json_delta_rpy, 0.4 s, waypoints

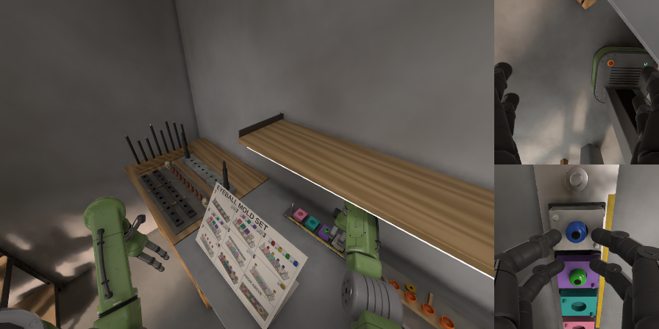R 564 -353 57, 0 0 -100, -75 66 0, 29, tips 18 -23 147, 18 23 147, -18 22 147, -18 -22 147. L 369 380 137, 0 0 -100, 0 -100 0, 126, tips 18 74 147, 18 -74 147, -18 -74 147, -18 74 147. Base. Camera 120 6 744, 80 6 -59, 7 -100 0

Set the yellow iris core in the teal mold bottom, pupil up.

{"right": {"position": {"x": -0.2, "y": 0.7, "z": 19.1}, "rotation": {"roll": 0.0, "pitch": 0.1, "yaw": -0.1}, "grip": 0.24, "thumb": {"thumb_x": 0.0, "thumb_y": -0.1, "thumb_z": 0.0}, "index": {"index_x": 0.0, "index_y": -0.3, "index_z": 0.1}, "middle": {"middle_x": 0.0, "middle_y": 0.6, "middle_z": -0.2}, "ring": {"ring_x": 0.0, "ring_y": 0.2, "ring_z": 0.2}}, "left": {"position": {"x": -0.1, "y": 0.0, "z": 0.0}}, "base": {"forward": -0.1, "left": 0.0, "turn_left": 0.0}}
